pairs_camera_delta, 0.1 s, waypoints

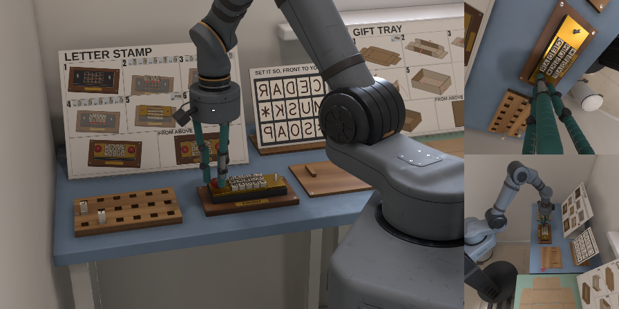R -32 46 1306, 1 90 43, 100 1 -6, 26. Base. Camera 658, -2 -90 -43

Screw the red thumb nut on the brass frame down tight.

position x=+1 y=-2 z=+0 rotation rx=+0.7 ry=+38.5 rz=+18.2 grip=-5 | base forward=+0 left=+0 turn_left=+0.0
